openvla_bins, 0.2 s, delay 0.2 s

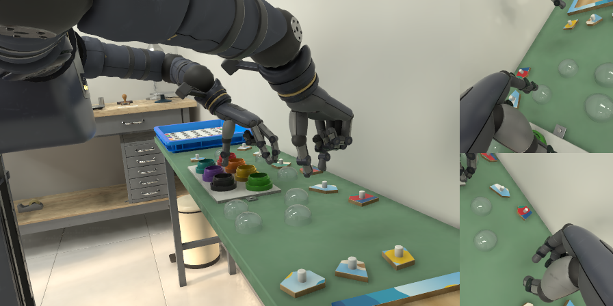R 136 20 602, 8 97 22, 74 -20 65, 12, tips 15 28 124, 15 66 125, 7 44 74, -10 41 66, -21 39 60. L 40 15 842, 15 98 10, -88 8 46, 96, tips 15 12 123, 23 -102 126, 7 -106 125, -10 -40 66, -22 -39 60. Base. Camera 301, -8 -97 -22

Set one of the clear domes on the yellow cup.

128 128 128 128 128 128 34 128 128 128 128 128 128 128 128 128 128 128 128 128 128 128 119 142 106 138 118 132 179 128 127 128 128 133 128 128 130 128 128 128 128 128 128 128 128 128 128
